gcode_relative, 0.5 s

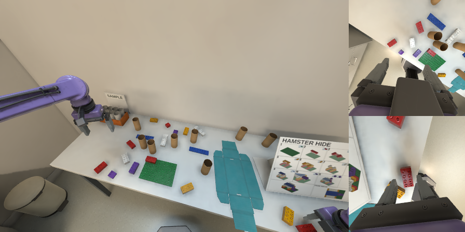R 170 -571 57, 0 -1 -100, -100 -8 0, 51. L 500 320 304, 0 0 -100, 17 -99 0, 94. Base. Camera 133 -2 719, 74 -2 -68, -3 -100 0

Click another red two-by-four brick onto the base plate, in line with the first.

T1 G91 G1 X-0.5 Y1.3 Z-5.0
